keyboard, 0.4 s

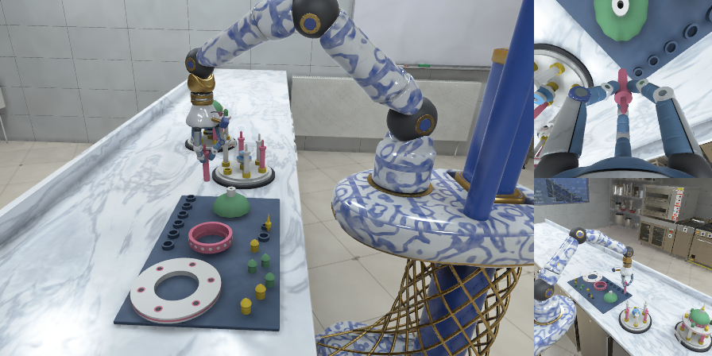R -165 368 953, 0 100 0, -96 0 -27, 13, tips 0 -15 146, 13 7 147, -13 7 147. Base. Camera 509, 1 41 91, 100 -2 0

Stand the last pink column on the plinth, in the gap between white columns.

> d28 r7 w88 e2 x13
